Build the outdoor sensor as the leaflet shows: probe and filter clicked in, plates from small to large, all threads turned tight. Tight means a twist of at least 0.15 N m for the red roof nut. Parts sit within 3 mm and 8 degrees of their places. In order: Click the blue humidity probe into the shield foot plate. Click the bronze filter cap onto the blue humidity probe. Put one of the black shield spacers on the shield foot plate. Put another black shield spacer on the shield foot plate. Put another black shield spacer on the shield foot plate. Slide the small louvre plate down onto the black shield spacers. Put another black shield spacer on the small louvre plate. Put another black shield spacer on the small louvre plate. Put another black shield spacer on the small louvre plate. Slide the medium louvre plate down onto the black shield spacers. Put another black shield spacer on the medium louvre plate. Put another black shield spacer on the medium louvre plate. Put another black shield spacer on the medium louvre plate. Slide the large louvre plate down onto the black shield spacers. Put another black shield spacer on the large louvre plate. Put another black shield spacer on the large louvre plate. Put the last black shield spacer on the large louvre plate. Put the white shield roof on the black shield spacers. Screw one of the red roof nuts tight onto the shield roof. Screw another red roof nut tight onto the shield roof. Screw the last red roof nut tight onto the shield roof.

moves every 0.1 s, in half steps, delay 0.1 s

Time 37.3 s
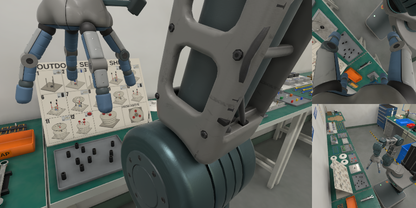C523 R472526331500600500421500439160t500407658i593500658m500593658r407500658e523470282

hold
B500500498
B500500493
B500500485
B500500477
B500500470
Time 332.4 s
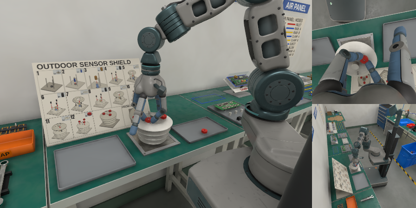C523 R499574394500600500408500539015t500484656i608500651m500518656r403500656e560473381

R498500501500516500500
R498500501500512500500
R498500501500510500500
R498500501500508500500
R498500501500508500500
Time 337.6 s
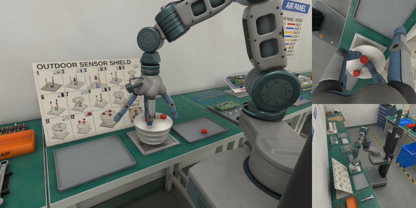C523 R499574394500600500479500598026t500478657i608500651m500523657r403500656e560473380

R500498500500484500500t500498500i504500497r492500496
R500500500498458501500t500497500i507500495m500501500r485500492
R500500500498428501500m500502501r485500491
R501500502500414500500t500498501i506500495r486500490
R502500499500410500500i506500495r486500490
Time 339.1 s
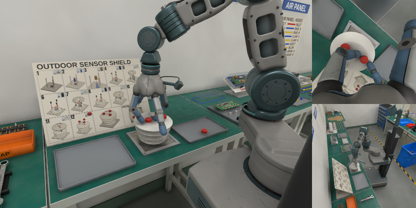C523 R499574394500600499408500460031t500475658i624500638m500525657r377500639e560473381

R500502500t500504500m500497500
Rt500505500m500495500
R497502499t500505500
R497504499t500505500m500495500
Rt500505500m500495500
Rt500505500m500495500
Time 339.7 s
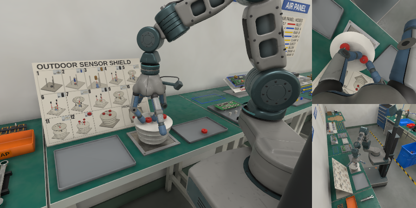C523 R499574394500600500408500461020t500481658i624500638m500520658r377500639e559473381

Rt500512493i497500503m500480489r501500501
Rt500524484i493500506m500463473r504500503
R500504500501504502500t500533474m500452456r507500506
R500502500501506502500t500532476i493500505m500454458r507500506
R500500500500510500500t500532477i493500505m500454459r507500505
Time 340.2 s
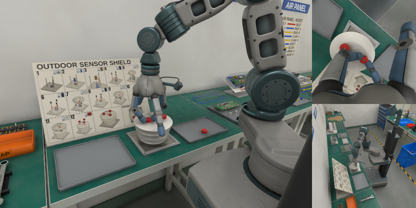C523 R499575394500600500407500462015t500483656i618500643m500517657r381500643e559473380

R500500500500512500500i493500505r507500505
R500500500500514500500i493500505r507500505
R500500500500514500500i493500505r507500505
R500500500500514500500i493500504r507500505
R500500500500514500500i493500504r506500504
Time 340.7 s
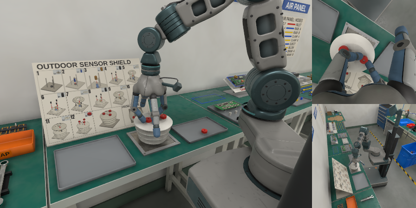C523 R499575394500600500404499473014t500483656i608500650m500517657r391500650e560473380

R500500500501512497500i493500504m500454458
R498500501501508497500t500531478i492500504r501500500
R498502501500508500500
R500502500500508500500r501500500
R500500500500498500500m500454459r504500502
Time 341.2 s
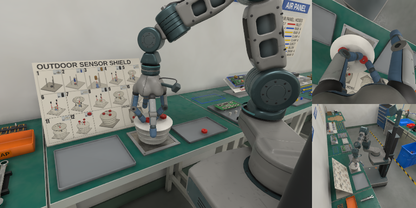C523 R499574394499600500402499480015t500483656i598500655m500517657r395500653e560473380

hold
Rr505500502
hold
Rm500454458r503500501
Rt500520488m500468478
Rt500504498m500494497r499500500
Rt500498500m500502500r498500499
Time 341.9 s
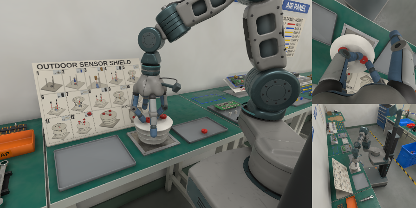C523 R499574394499600500402499478015t500483656i598500656m500517657r402500655e560473380

Rt500496500m500504500
R500500500t500494500i505500498m500507500r495500497
Rt500492501i514500492m500507500r486500492
Ri515500491r482500489
Ri517500489r483500489
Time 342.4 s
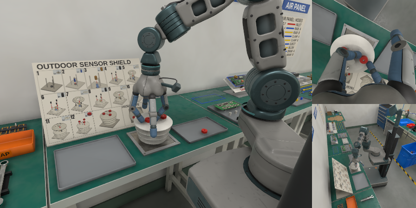C523 R499574394499600500402499479028t500476656i602500654m500524657r396500652e560473380

Rt500497501i513500491m500501500r488500491
Rt500497501i511500492r493500494
R500500500i506500494r496500496
hold
Rt500498501i502500498r498500498
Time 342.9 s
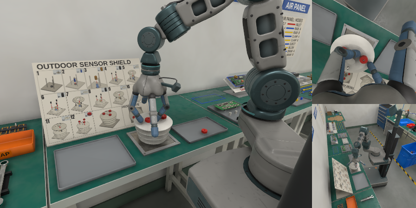C523 R499574394500600500402500479035t500473657i622500640m500527657r378500640e560473380

Rr499500499
R500492500i501500499
R503472501
R508452504500498500500t500501500
R524446509500494500500t500502499
R546458519499490498500
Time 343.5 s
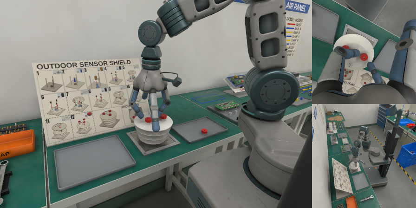C523 R499569394499600500402500478036t500471658i624500638m500527657r376500638e563471380

R570486529499484498500t500502500
R587510536500480500500
R591522537500480500500
R591524537501480497500
R591524537501478497500
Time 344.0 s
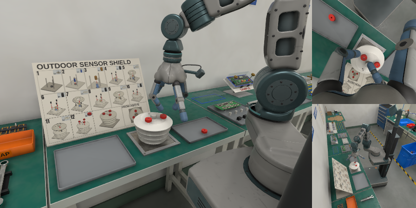C523 R518566402499600500407499464034t500474658i624500638m500527657r376500638e579469378

R593524538499478498500
R593524538500480500500
R589526537500480500500
R587530536501480497500
R579542532501482497500
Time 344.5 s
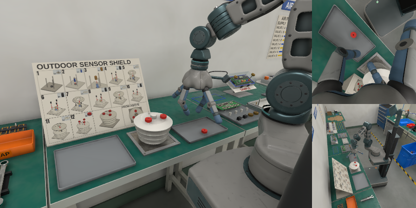C523 R543573412500600500416500446034t500474658i624500638m500527657r376500638e591469375

R562560525500486500500
R541568517500490500500
R519560509
R507542502
R502520499
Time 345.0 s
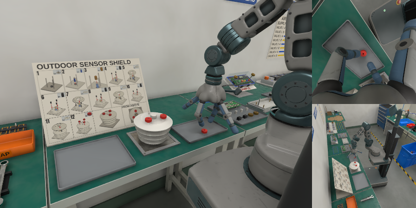C523 R557588418501600499423500437034t500474658i624500638m500527657r376500638e590470381

hold
hold
hold
hold
R499516503t500506500m500495500
R497530503
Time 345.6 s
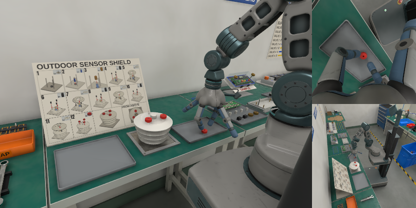C523 R557590418501600500422501437033t500474658i624500638m500527657r376500638e589471382

R499530503501498502500t500506500
R500522500t500506500m500495500
R502512499500500500500t500506500m500495500
Rt500506500
Rt500502498m500496498
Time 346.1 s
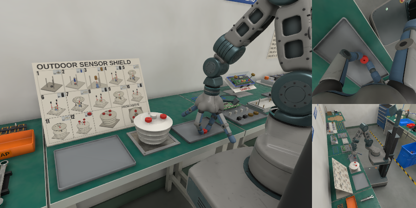C523 R557596418500600500423500437019t500483658i624500638m500521658r376500638e585473387

R498498501t500505496i498500502m500491495r504500503
R498476501t500508494i494500506m500485492r507500506
R497448499i493500506m500486493
R484424497500494500500i492500506r507500505
R465412494500488500500t500508497i493500506r507500505
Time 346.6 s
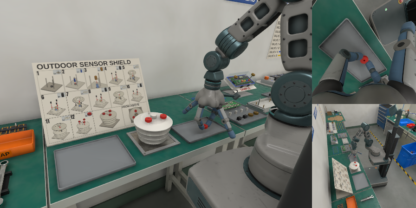C523 R556589418500600500423500436017t500483656i618500643m500520657r382500643e588471383

R436424490500478500500i493500505r507500505
R412442487500470500500i493500505r507500505
R398462488499464498500i494500504r507500505
R393474485499464498500i494500504r507500504
R392480483498464501500i495500503r507500504
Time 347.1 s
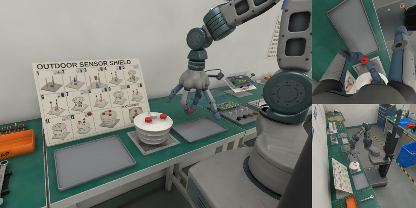C523 R536573415501600501441501419017t500483657i609500650m500520657r392500651e587469378

R392478483498462501500r506500503
R393478485500462500500r506500503
R395480486501464502500i498500501r505500503e434516516
R406484487501468502500
R423492488501472502500i497500501
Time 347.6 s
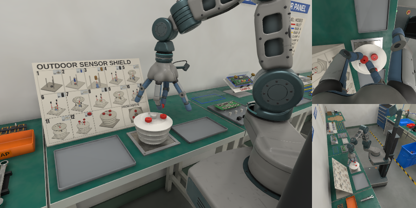C523 R507567411501600500472500404017t500483657i604500653m500520657r401500655e568472383

R450510493501482502500
R476526497500492500500i497500501r500500499
R496522499i496500502
hold
Rr501500500
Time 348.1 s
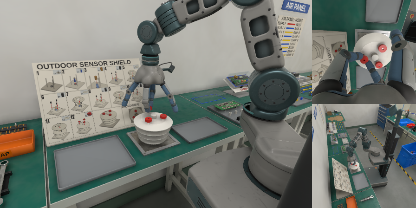C523 R498570410501600500483500402017t500483657i599500655m500520657r402500655e558474385

hold
hold
R501502502
R501504504
R501506502
R500508500
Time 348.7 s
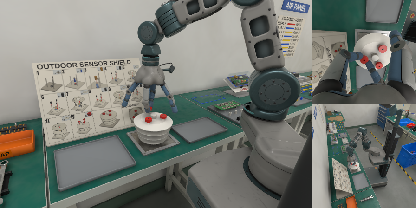C523 R498571410501600500482500402017t500483657i598500656m500520657r403500655e558474385

R500510500
R500510500
R500508500
R500506500
R500504500
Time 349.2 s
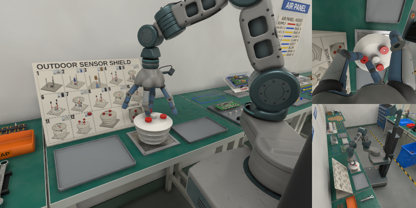C523 R498573410501600500482500402017t500483657i598500656m500520657r403500655e557475386

hold
hold
hold
R500502500500546500500
R500502500501592502500
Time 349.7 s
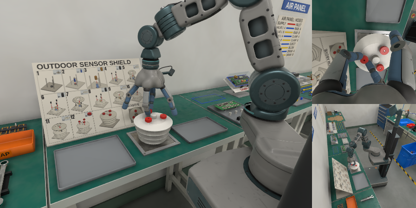C523 R498573410501600500482500402017t500483657i598500656m500519657r403500655e557475386

R500502500501612502500
R500502500500612500500
R500502500500612500500
R500502500500612500500
R500502500500612500500
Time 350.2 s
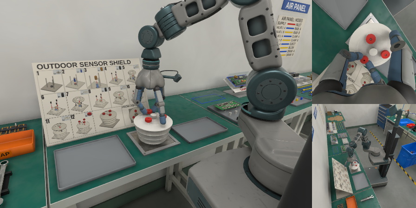C523 R498573410500600501410500457017t500483657i598500656m500519657r403500655e557474385

R500502500500606500500
R500502500500568500500
hold
hold
hold
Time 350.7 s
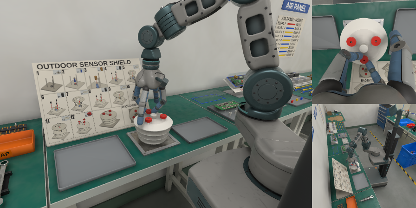C523 R498573410500600501404500526017t500483657i598500656m500519657r403500655e557473385

R499502503500496500500t500504498m500493497
R498502501500488500500t500501500m500501500
R498502501500452500500t500498500m500502500
R498502501500414500500t500497500m500504500
R499502503500396500500e506508505
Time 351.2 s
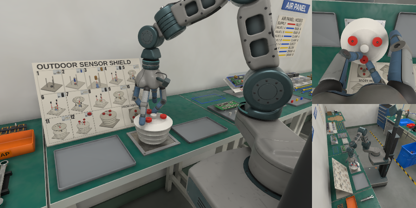C523 R498574410500600500401500511020t500482658i598500656m500521657r403500655e556473385

R499500503500400500500t500497500i502500499m500502500r498500499
R498500507505436503500t500498499i503500498m500499500r497500498
R490500509510476505500t500498500i512500493m500499500r489500494
R482500503i515500491r483500490
R476500491i515500491m500501500r485500491
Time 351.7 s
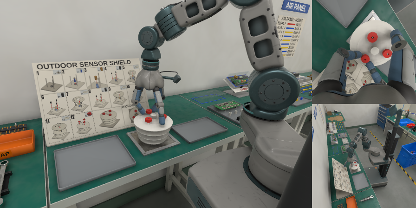C523 R497574411498600504415500447026t500477657i601500654m500522657r399500654e557474385

R492500475i513500491r485500490
R518500463i510500492r490500493
R540500479t500505498r494500496
R543500512t500506498r497500498
R521502540i502500498r498500499
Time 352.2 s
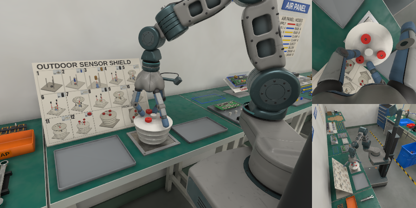C523 R499574407497600505415501447029t500475658i620500641m500523657r379500641e560473383

R488500541t500501500i502500498r498500498
R462502518t500499500m500495499
R456502486m500493498r499500499
R479500460
R512500459m500499500
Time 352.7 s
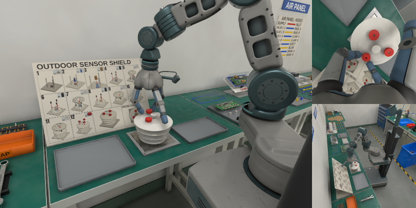C523 R495574412498600504415500447028t500476657i623500639m500524657r377500639e556474385

R540500479t500505499
R545500511t500507498
R521500540t500503499m500501500
R488500541t500501500r499500499
R462502518t500499501m500495499
